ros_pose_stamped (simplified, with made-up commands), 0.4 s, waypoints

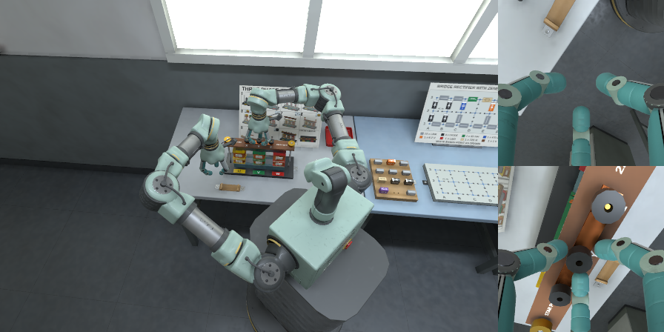R 489 -207 202, 1 0 -100, -55 83 0, 30, tips 0 -23 147, 20 12 146, -21 11 147. L 472 51 250, 0 0 -100, -96 -27 0, 33, tips 0 25 147, 21 -12 147, -21 -12 146. Base. Camera -120 389 1175, 45 -39 -81, -69 -72 -3
right_pose: {position: {x: 0.4893, y: -0.2072, z: 0.2015}, orientation: {x: -0.288, y: 0.958, z: 0.000, w: 0.003}}
right_gripper: {position: 0.0304}
right_thumb: {thumb_x: 0.0000, thumb_y: -0.0229, thumb_z: 0.1466}
right_index: {index_x: 0.0200, index_y: 0.0117, index_z: 0.1463}
right_middle: {middle_x: -0.0207, middle_y: 0.0113, middle_z: 0.1471}
left_pose: {position: {x: 0.4717, y: 0.0508, z: 0.2497}, orientation: {x: -0.798, y: 0.602, z: 0.001, w: 0.002}}
left_gripper: {position: 0.0331}
left_thumb: {thumb_x: 0.0000, thumb_y: 0.0246, thumb_z: 0.1467}
left_index: {index_x: 0.0211, index_y: -0.0122, index_z: 0.1466}
left_middle: {middle_x: -0.0214, middle_y: -0.0120, middle_z: 0.1465}
base: {forward: 0.0000, left: 0.0000, turn_left: 0.000}

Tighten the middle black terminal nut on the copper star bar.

right_pose: {position: {x: 0.4887, y: -0.2088, z: 0.2018}, orientation: {x: -0.728, y: 0.686, z: 0.002, w: 0.001}}
right_gripper: {position: 0.0302}
right_thumb: {thumb_x: 0.0000, thumb_y: -0.0221, thumb_z: 0.1466}
right_index: {index_x: 0.0204, index_y: 0.0118, index_z: 0.1471}
right_middle: {middle_x: -0.0208, middle_y: 0.0114, middle_z: 0.1470}
left_pose: {position: {x: 0.4717, y: 0.0507, z: 0.2497}, orientation: {x: -0.798, y: 0.603, z: 0.001, w: 0.002}}
left_gripper: {position: 0.0330}
left_thumb: {thumb_x: 0.0000, thumb_y: 0.0253, thumb_z: 0.1462}
left_index: {index_x: 0.0204, index_y: -0.0126, index_z: 0.1467}
left_middle: {middle_x: -0.0215, middle_y: -0.0117, middle_z: 0.1465}
